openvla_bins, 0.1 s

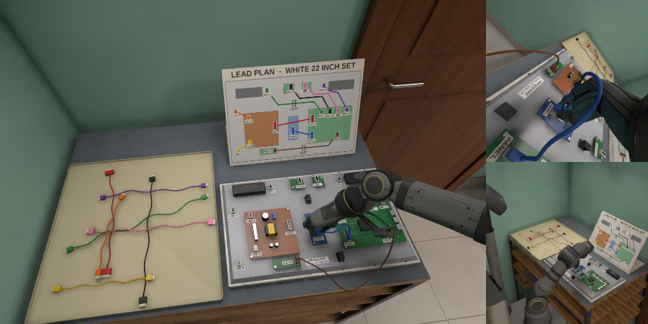R 193 174 731, 6 54 84, -99 12 -1, 4, tips 13 30 104, 19 47 106, 3 48 105. Base. Camera 1601, 0 -59 -81

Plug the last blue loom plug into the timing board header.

128 127 128 120 127 130 0 128 128 128 128 128 128 128 128 128 128 128 128
